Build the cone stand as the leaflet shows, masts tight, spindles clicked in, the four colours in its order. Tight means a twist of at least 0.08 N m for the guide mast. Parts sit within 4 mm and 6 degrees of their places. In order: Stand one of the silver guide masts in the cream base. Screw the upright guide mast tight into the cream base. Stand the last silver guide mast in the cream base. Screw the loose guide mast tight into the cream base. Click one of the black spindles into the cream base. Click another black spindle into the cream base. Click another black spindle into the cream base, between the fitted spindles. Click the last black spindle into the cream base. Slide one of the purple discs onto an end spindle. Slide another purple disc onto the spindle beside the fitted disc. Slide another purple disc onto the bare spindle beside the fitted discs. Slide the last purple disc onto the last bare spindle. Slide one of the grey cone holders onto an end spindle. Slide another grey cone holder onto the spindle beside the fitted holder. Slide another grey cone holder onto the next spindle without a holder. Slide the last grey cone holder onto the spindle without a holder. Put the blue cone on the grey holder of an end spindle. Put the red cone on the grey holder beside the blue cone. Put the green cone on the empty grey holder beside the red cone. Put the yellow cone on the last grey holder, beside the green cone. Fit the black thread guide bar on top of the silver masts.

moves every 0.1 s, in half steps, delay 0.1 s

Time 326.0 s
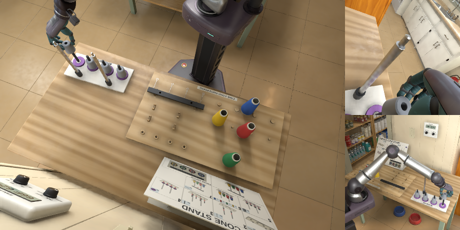C570 R388676398501600500412501452031t515522624i521568625m504568626r488561622l472563609e489589398

hold
R501502503502500501500
R501508503504500502500
R501516503e498512490
R502522501e496514491
R502526501e494516494
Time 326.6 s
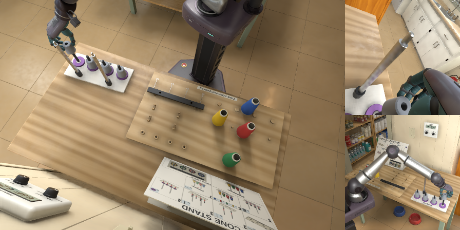C570 R388678398500600501412501452031t515522624i521568625m504568626r488561622l472563609e489591397

R502528501e493514496
R502528501e492514498
R502528501
R502528501
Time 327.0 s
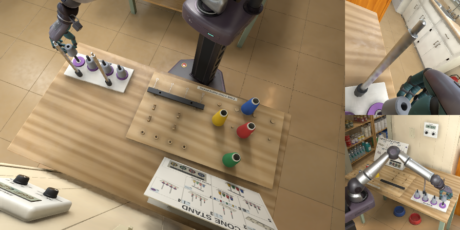C570 R388683398500600501412501452031t515522624i521568625m504568626r488561622l472563609e488593397

R502528501
R501528503m500492497
R502528501499500502500
R502528501
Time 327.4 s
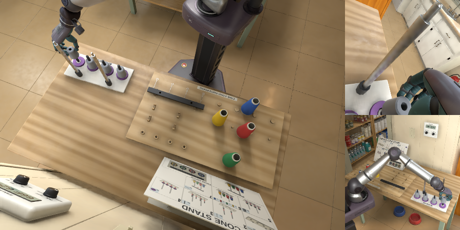C570 R388688399500600501412501452031t515522624i521568625m503568625r488561622l472563609e486595397

R504528502
R502528501
R502528501
R502528501
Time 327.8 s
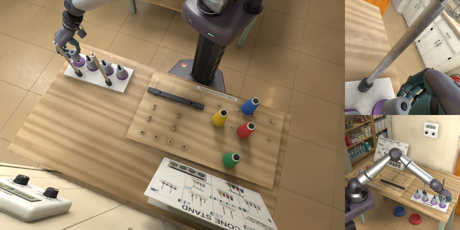C570 R388693398500600501412500452031t515522624i521568625m503568625r488561622l472563609e485596398

R502526501
R502524501
R502520501t500512498i500495499m501494498e494516494
R502514501t500504500i500498500m500498500
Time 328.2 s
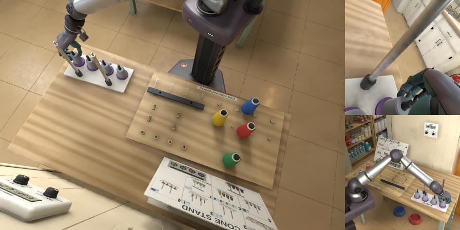C570 R388697398500600501412500452031t515522624i521568625m503568625r488561622l472563609e483598398

R502506501500502500500t500499500i500501500m500501500r500501500l500501500
Rt500497500i500503500m500503500r500504500l500504500
Rt500495500i500505500m500505500r500506500l500506500
Rt500491500i500511500m500512500r500516500l499517500
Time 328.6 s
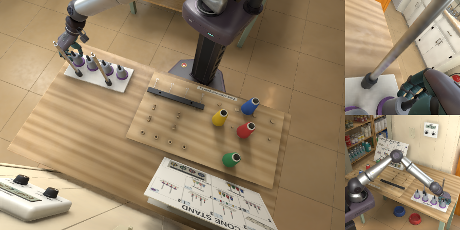C570 R388698398500600501412500452038t515519625i521571626m503571626r488565622l472567609e483599397

Rt500494500i500509500m500509500r500514500l500515500
Rt500497500i500505500r500511500
hold
R502490501t500501500
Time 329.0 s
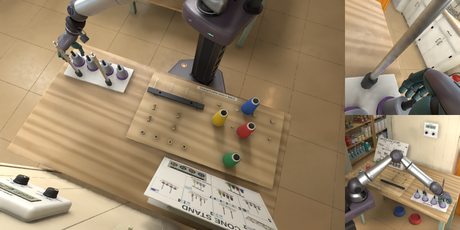C570 R388698398500600501412500452052t515513625i521580626m503580626r488579622l472582609e483599397

R502478501
R506454501500498500500m501500500
R513426500500496500500
R533406497500492500500
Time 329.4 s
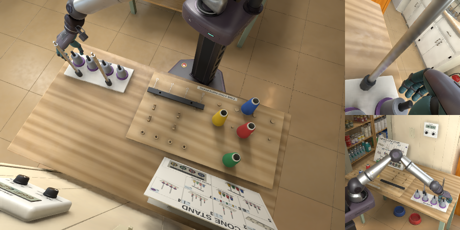C570 R388692398500600501412500452051t515514625i521580626m504580626r488580622l472582609e485596397

R560398493500488500500e563424497
R592406488500486500500t500497500i500503500m500503500r500504500l501503500e582412496
R619424484500484500500e593408499
R639448481501480498500l500503500e600408508
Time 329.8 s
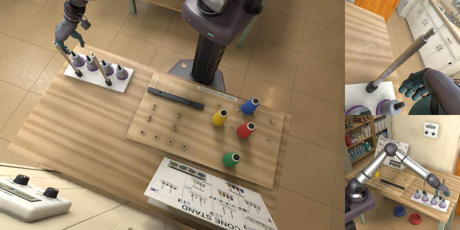C570 R400677397499600501416500446055t515512625i521582626m504582626r488583622l473584609e497582397

R648468481501478498500e598414516
R653482481501478498500e596422524
R654492478499476497500e592428531
R655496476499476497500e591434537
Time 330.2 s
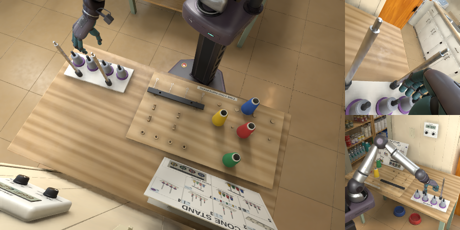C570 R423673394499600501423500437057t515511625i521582626m504583626r488584622l472586609e512569401

R654498473499474497500e589440542
R654498470501472498500
R653500468501472498500
R653500463501472498500
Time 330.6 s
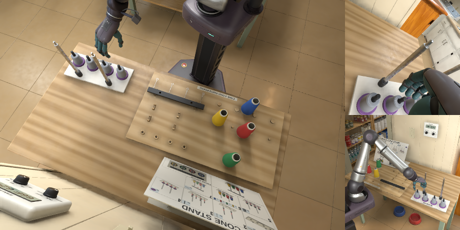C570 R447673389499600501433500426057t515511625i521582626m504583626r488584622l472586609e527559408

R649500461501472498500
R649498459500470500500
R648498456498470499500
R649498454498470499500
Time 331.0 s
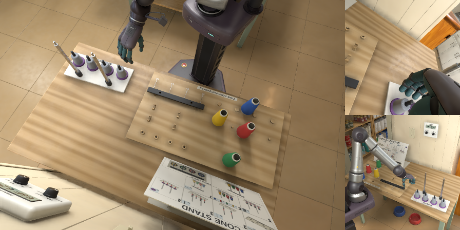C570 R471673382499600501445500416057t515511625i521582626m504583626r488584622l472586609e538553420

R647498453499470497500
R646498451501470498500
R646498451501470498500
R644498450500470500500
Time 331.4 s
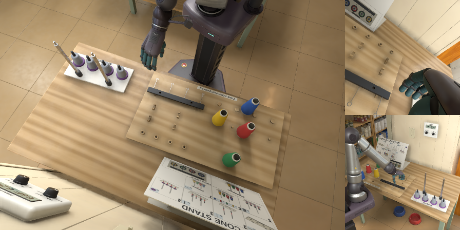C570 R494672374499600501459501409057t515511625i521582626m504583626r488584622l472586609e544550432

R644498450498470499500
R644498450498470499500
R644498450501470498500
R645498448501470498500
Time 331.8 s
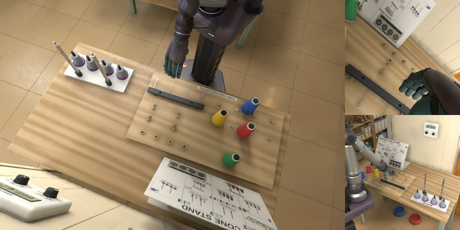C570 R517672366499600500475500403057t515511625i521582626m504583626r488584622l472586609e547549438

R645498448501472498500
R645498448498472499500
R643496447498474499500e523502474
R644496450498474499500e533504468
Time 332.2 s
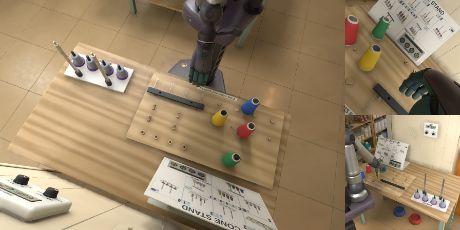C570 R540672357499600501490501401057t515511625i521582626m504583626r488584622l472586609e548549436

R644498450498476499500e536506462
R644498450498476499500e536508458
R643500449498478499500e534512452
R643500449499480497500e539514448
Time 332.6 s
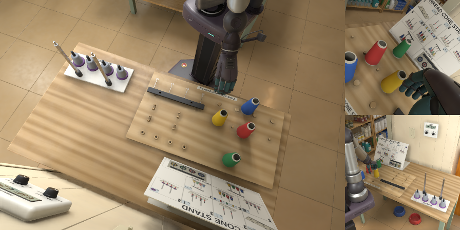C570 R563672348499600500503500400057t515511625i521582626m504583626r488584622l472586609e554550430

R644504450499480497500e543518444
R637510450499482497500e549522442
R624518457500486500500e558526442
R597526466500490500500e561528453
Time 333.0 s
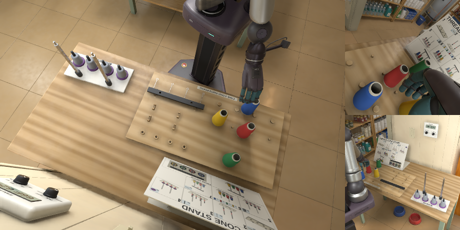C570 R585674340500600500513500401057t515511625i521582626m504583626r488584622l472586609e561554421

R564530477e565526467
R533528488498496499500e556522480
R514516496e539512491
Re520506497
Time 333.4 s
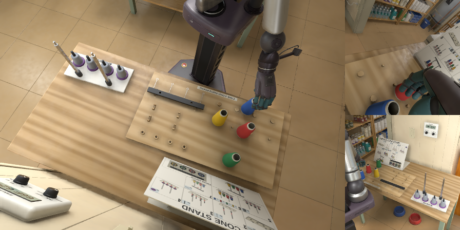C570 R593678337500600500516500401057t515511625i521582626m504583626r488584622l472586609e570557416

hold
hold
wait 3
R496500503
R496502503
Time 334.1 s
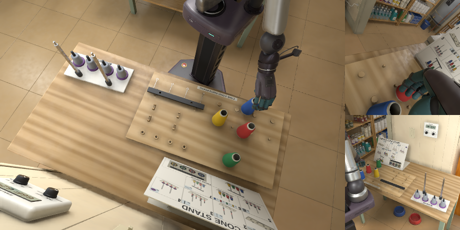C570 R593678337500600500516500401057t515511625i521582626m504583626r488584622l472586609e571557416

hold
hold
hold
hold
R498506504
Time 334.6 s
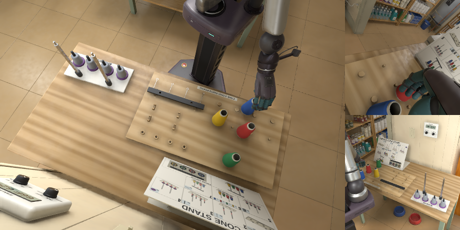C570 R593679337500600500516500401057t515511625i521582626m504583626r488584622l472586609e572557417

R495516504
R497530505
R498542504e595540505
R499546502e599550500
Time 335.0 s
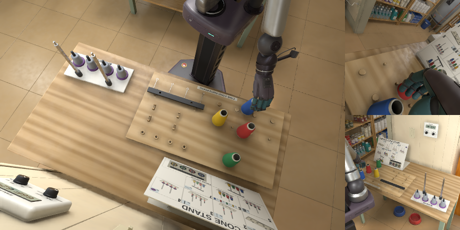C570 R593683338500600500516500401057t515511625i521582626m504583626r488584622l472586609e582561418

R499548502t500505500i500495500m500494500r500495500l500494500e590552496
R497540501e576548497
R499532502t500505500i500495500m500494500r500495500l500494500e556540496
Rt500504500i500495500m500494500r500495500l500494500e533526497
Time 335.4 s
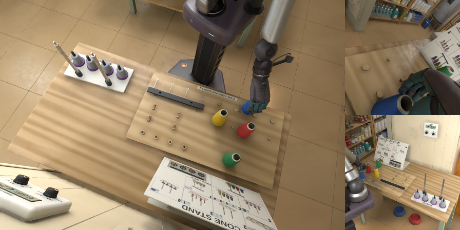C570 R593690338500600500516500401047t515515625i521578626m504577626r488579622l472579609e594568417

Rt500504500i500494500m500494500r500495500l500494500
R499502502t500504500i500494500m500499500r500495500l500494500
Rt500505500i500497500r500495500l500495500
Rt500504499m500498499r500493500l500495500
